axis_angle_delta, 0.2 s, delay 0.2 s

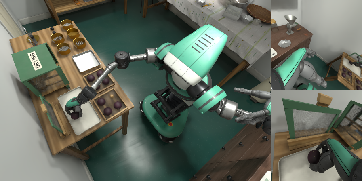R 805 -206 42, 22 23 -95, 70 -71 0, 33, tips 15 11 125, 15 76 125, 7 43 69, -10 40 62, -21 39 56. L 245 286 432, 45 -63 -63, -65 -72 24, 96, tips 15 12 123, 21 -106 124, 4 -106 125, -13 -107 122, -28 -104 102. Base. Camera 726 227 891, -34 -38 -86, -82 57 8

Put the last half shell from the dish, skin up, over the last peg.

right position: -8.3 -0.2 2.6; rotation: -0.66 0.13 -0.74 0.2; gripper: 1.8; thumb: 0.0 0.7 0.0; index: 0.1 -0.7 -0.1; middle: 0.0 0.0 -0.3; ring: 0.0 0.0 -0.3; little: 0.0 0.1 -0.3
left position: -0.1 0.0 0.0; rotation: -0.01 -0.99 0.14 0.1
base: 0.0 0.0 0.0
